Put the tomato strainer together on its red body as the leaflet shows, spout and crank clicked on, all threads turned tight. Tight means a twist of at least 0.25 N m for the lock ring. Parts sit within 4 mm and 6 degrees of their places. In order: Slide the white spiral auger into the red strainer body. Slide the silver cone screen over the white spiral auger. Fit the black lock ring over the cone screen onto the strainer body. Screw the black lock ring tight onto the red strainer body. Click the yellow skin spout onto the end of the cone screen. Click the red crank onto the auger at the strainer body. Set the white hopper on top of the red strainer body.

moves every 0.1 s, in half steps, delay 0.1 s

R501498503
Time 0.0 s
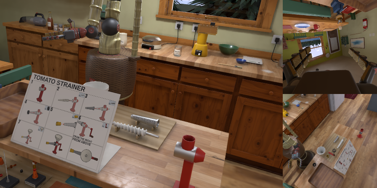C522 R363580625405519477521488403132e443476691

B500502501
B501508502
R501496503 B503516505
B505525508
R504496498 B506533510
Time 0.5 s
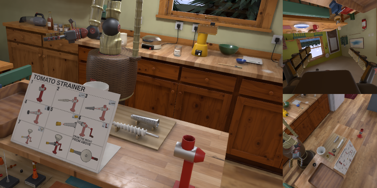C522 R367580621405519476522488403132e445476688

B507541512
B508548514
B509555517
B510560518
B511564519
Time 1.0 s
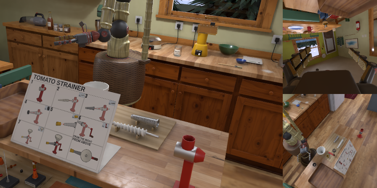C522 R389580599406519471527488404132e462476672

B511568521
B511572522
B511574522
B512574522
B512573522
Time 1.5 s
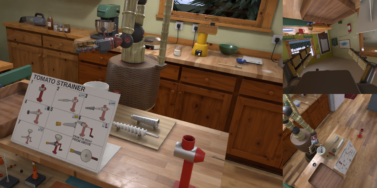C522 R425580568408519464534488407132e491476648

B512572522
B511571521
B511568521
B510563519
B509557518
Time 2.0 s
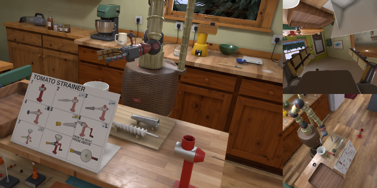C522 R463580540411519458541488409132e523476624

B509552516
B508545514
B506538511
B505530509
B504523507
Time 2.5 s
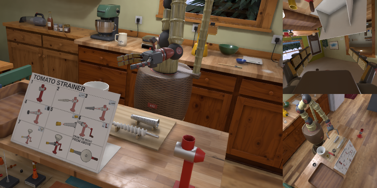C522 R489580524414519453545488412132e547476610

B503514504
hold
hold
hold
hold
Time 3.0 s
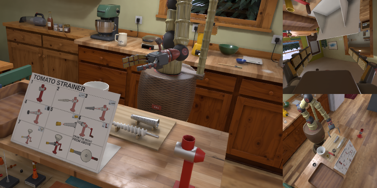C522 R494580520414519452546488412132e553476606

hold
hold
hold
hold
R498498503500500500460
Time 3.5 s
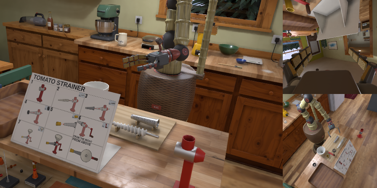C522 R494580520414519452546488412132e553476606

R499502502502502494460
R499508502505504486460
R499516502509508472500
R499528502515512460500
R501538498520516449460
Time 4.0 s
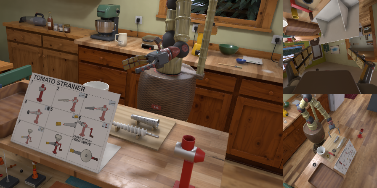C522 R494583520416532457541486410123e553474607

R502544497522518443460
R502548497520522439460
R504550498518524437460
R505556496516526438462
R508560496510528439500
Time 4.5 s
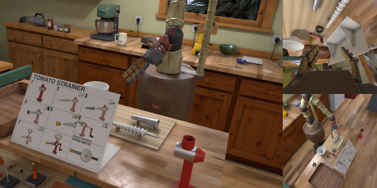C522 R495596519438576481516488402078e549468606

R509566494500530440500
R509570494491530443500
R506574495480530448500
R506574495473530455500
R506566495472526464500
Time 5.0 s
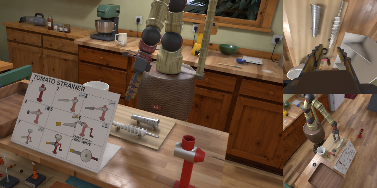C522 R497614515478596485482481403054e538469594

R505556496475520473500
R504546498481514482500
R504536501488510489500
R506522502492506494500
R503508502
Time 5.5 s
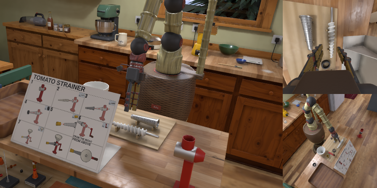C522 R497627513492595470464470412054e530474588

hold
hold
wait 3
R499494504
hold
R499496504
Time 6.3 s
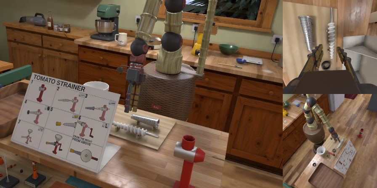C522 R498627513492595469464469412054e530475589

hold
hold
R498504499
R497512493
R497530483501502498500
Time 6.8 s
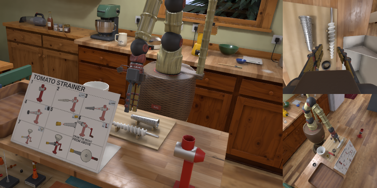C522 R498628513492595469463469412054e530475588

R495544475
R495558472
R494560474500502500500
R495552479
R497540486497500501460
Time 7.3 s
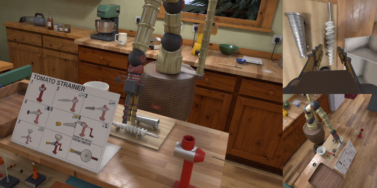C522 R496640507493595471462470412054e525484577

R497522493497500501460
R498510499500500500460
R500500500500500500500
R501500503500500500460
R499498502500500500460
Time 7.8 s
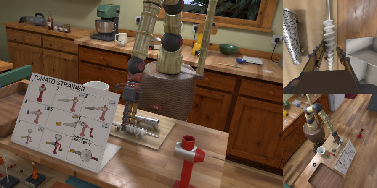C522 R496647505493595470462470413047e524489573

R498498503500500500461
hold
hold
R501498503
hold
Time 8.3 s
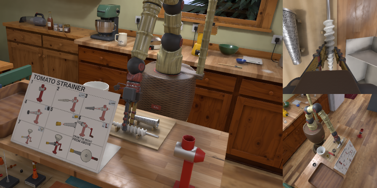C522 R496647505493595470462470413031e524489573

hold
R501490503
R499480502
R499454494500502500500
R501434484500506500500
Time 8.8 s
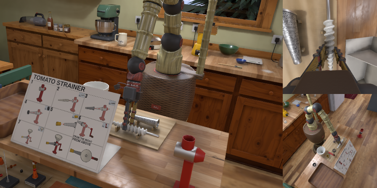C522 R496645505492595470462470413030e524488574

R505416460501510498500
R510414439502514497500
R515422411502516497500
R518438391502520497500
R520454378501520498500
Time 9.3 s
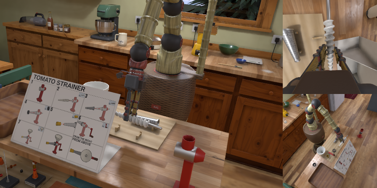C522 R498627492491596473453472416030e529480574

R521462377501520498500
R519470387501518498500
R516474405498516499500
R511480435498512499500
R507484461498508499500
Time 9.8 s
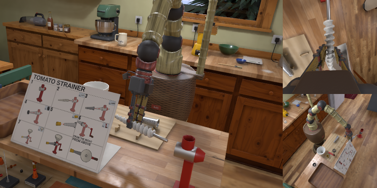C522 R503619462488597478440475424030e533488560

R503490485
R499494497
hold
hold
hold
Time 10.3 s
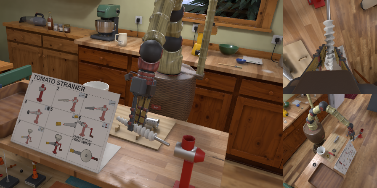C522 R504617456487597478437475427030e534490557

R503496499
R506496495498498499500
R513496487498496499500
R518496481497494501500
R524496472499492502500
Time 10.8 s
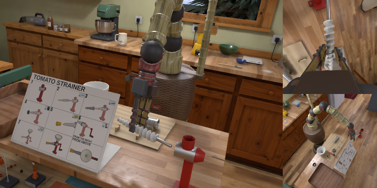C522 R506618454488597477438475426030e534491557

R524496465500488500500
R519496462498484499500
R513496463498480499500
R509494465498478499500
R504492466498476499500
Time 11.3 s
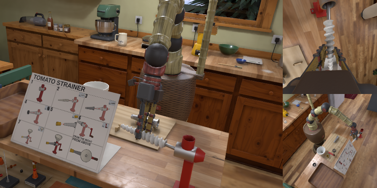C522 R511618444491597476449474418030e536496552

R502494472498478499500
R500496478497482501500
R500496486499486502500
R498494492500492500500
hold
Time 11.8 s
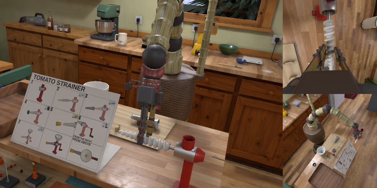C522 R512618437495596474463474411030e535500548

hold
hold
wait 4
R501494503
R503494502
R510496500
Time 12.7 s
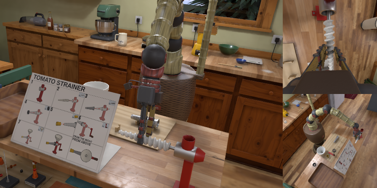C522 R512618437495597474463474411030e534501547

R517496497498498499500
R523496494
R529496493
R536496490
R541494487
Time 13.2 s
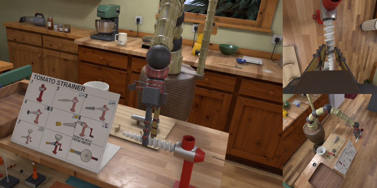C522 R516618435496596474464474410030e537501547

R543494483
R546494483
R541496487
R534494489
R526496494
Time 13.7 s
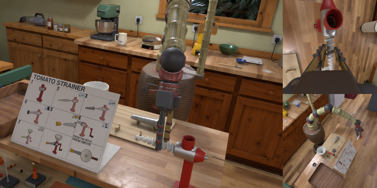C522 R528618431496596474464474410030e542503544

R518494495
R511494498
R507494500
hold
hold
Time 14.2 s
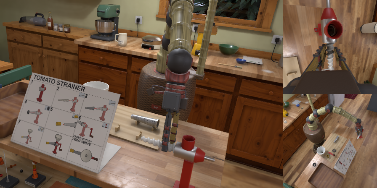C522 R532618429496596474464474410030e544504543

R501496503500500500526
R498494503
hold
hold
hold
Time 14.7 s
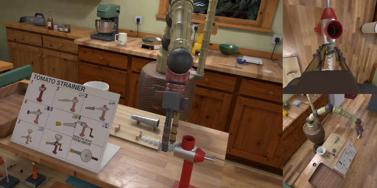C522 R532618429495596474464474410032e544504543

R497496505
hold
hold
hold
R500484507
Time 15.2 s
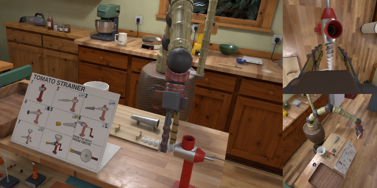C522 R531617429496596474464474410056e544504543

R502468516
R500448536498498499500
R500440560
R495446589
R496462613498498499500
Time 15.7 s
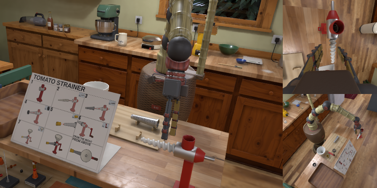C522 R532608437496596473465473410056e544496550

R492490630498498499500
R487506636498498499500
R486524638498498499500
R484530637
R481538635501498498500
